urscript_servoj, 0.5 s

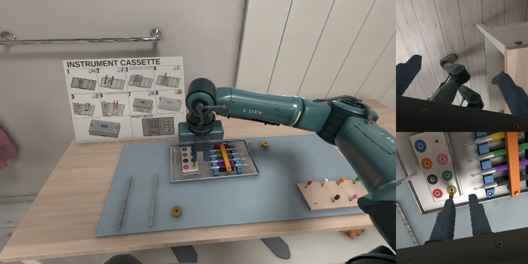R joints 72 41 -74 108 -106 97 79, 447 -163 906, 7 -2 -100, -26 -96 0, 21. L joints 114 101 -102 127 -87 102 -101, 287 423 982, 0 1 -100, 79 -62 0, 110. Torso joints 373. Base. Camera 109 -29 1310, 71 -27 -65, -35 -94 0
servoj([1.2576, 0.7193, -1.2950, 1.8886, -1.8483, 1.6934, 1.3814]) # right
rq_move(207) # right
servoj([1.9912, 1.7610, -1.7876, 2.2196, -1.5237, 1.7742, -1.7666]) # left
rq_move(0) # left
set_torso([0.373])
set_base([0.000, 0.000, 0.0000])

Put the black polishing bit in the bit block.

servoj([1.2124, 1.2220, -1.2277, 2.2046, -1.7247, 1.6340, 1.4073]) # right
servoj([1.9933, 1.7605, -1.7846, 2.2196, -1.5210, 1.7782, -1.7658]) # left
set_torso([0.372])
